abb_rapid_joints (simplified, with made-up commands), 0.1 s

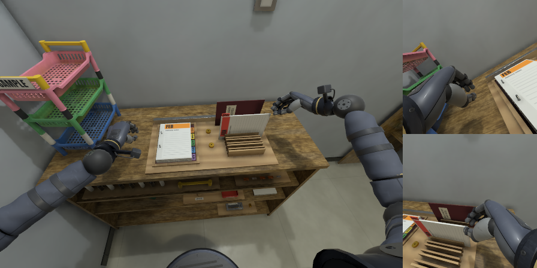R joints 18 52 0 91 82 -56 18, 594 -375 181, 20 65 -73, 98 -16 13, 10, tips 15 35 124, 21 59 125, 4 59 125, -13 59 121, -27 62 109. L joints 31 50 -52 110 -7 -42 75, 608 201 107, 55 -15 -82, -83 5 -56, 8, tips 15 -35 124, 21 -58 126, 4 -58 125, -12 -59 122, -28 -61 109. Torso joints 703. Base. Head -8 48. Camera 128 -11 612, 66 -9 -75, -13 -99 0
T_ROB_R: MoveAbsJ [18.3,51.7,-0.4,90.7,81.5,-56.1,17.7], v10, fine, tool0;
T_ROB_R: g_MoveTo 9.6;
T_ROB_R: Set_thumb [15.0,34.7,124.0];
T_ROB_R: Set_index [21.0,59.1,125.0];
T_ROB_R: Set_middle [4.2,59.4,125.2];
T_ROB_R: Set_ring [-12.9,59.3,121.3];
T_ROB_R: Set_little [-27.1,61.5,109.5];
T_ROB_L: MoveAbsJ [31.5,50.4,-52.5,110.2,-7.4,-42.3,74.5], v10, fine, tool0;
T_ROB_L: g_MoveTo 8.1;
T_ROB_L: Set_thumb [14.9,-35.0,124.3];
T_ROB_L: Set_index [20.7,-58.0,125.8];
T_ROB_L: Set_middle [4.1,-58.2,124.8];
T_ROB_L: Set_ring [-12.5,-59.4,121.8];
T_ROB_L: Set_little [-27.8,-60.8,109.4];
Set_torso [702.7];
Set_base [0.0,0.0,0.0];
Set_head [-7.6,48.4];

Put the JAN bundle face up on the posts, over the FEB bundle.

T_ROB_R: MoveAbsJ [18.0,49.8,-2.0,90.9,79.3,-54.3,18.2], v150, fine, tool0;
T_ROB_R: g_MoveTo 9.9;
T_ROB_R: Set_thumb [15.1,34.4,124.1];
T_ROB_R: Set_index [21.0,59.4,125.0];
T_ROB_R: Set_middle [4.2,59.5,124.9];
T_ROB_R: Set_little [-27.1,61.6,109.4];
T_ROB_L: MoveAbsJ [31.5,50.4,-52.5,110.3,-7.5,-42.4,74.5], v10, fine, tool0;
T_ROB_L: Set_thumb [14.8,-35.4,124.2];
T_ROB_L: Set_index [21.0,-57.1,125.0];
T_ROB_L: Set_middle [4.1,-58.1,125.2];
T_ROB_L: Set_ring [-12.5,-60.0,121.7];
T_ROB_L: Set_little [-27.7,-60.7,109.4];
Set_base [-0.1,0.0,0.0];
Set_head [-7.6,48.3];
